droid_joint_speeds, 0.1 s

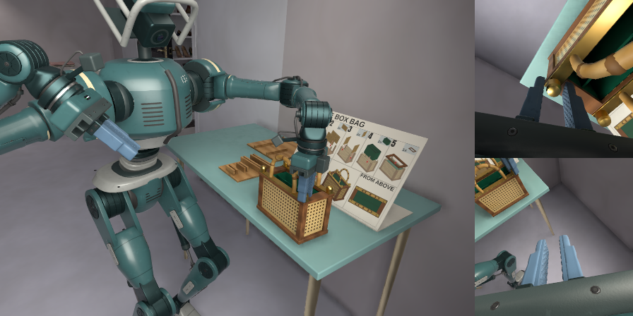R joints 6 78 34 132 -71 83 0, 353 -276 1118, 50 50 -71, 71 -70 1, 17. L joints 90 22 -88 77 -90 92 -123, 531 88 935, 0 0 -100, -2 100 0, 25. Torso joints 357. Base. Camera 809 -547 1321, -57 72 -40, 78 63 2

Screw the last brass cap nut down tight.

[0.00, 0.00, 0.00, 0.00, 0.00, 0.00, 0.00, 0.85, 0.00, 0.01, 0.02, 0.03, -0.02, 0.00, 2.17, 0.77, 0.000, 0.000, 0.000, 0.00]
